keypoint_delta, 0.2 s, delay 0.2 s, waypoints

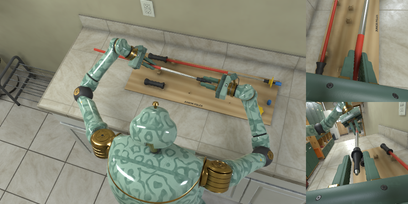R 80 1327 843, -91 0 41, 41 -1 91, 25. L -171 1327 957, 70 71 -11, -39 25 -88, 13. Base. Camera 1523, -11 87 49, 99 13 0

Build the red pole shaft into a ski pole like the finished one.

R530501490476498447524498553 L501500499504498512494504490
